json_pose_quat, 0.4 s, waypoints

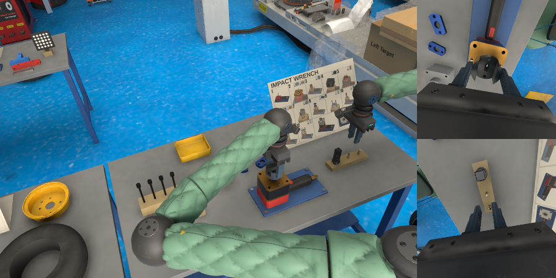R 564 -231 134, 0 0 -100, 98 -19 0, 24. L 599 133 165, 0 0 -100, -98 19 0, 59. Camera 3 675 1035, 66 -33 -67, -52 -85 -9
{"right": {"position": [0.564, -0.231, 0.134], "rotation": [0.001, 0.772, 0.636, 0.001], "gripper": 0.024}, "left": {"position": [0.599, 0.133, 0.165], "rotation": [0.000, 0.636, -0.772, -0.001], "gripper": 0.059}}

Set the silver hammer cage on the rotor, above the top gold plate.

{"right": {"position": [0.564, -0.230, 0.134], "rotation": [0.002, 0.770, 0.638, -0.003]}, "left": {"position": [0.599, 0.134, 0.165], "rotation": [0.000, 0.637, -0.771, -0.001], "gripper": 0.048}}
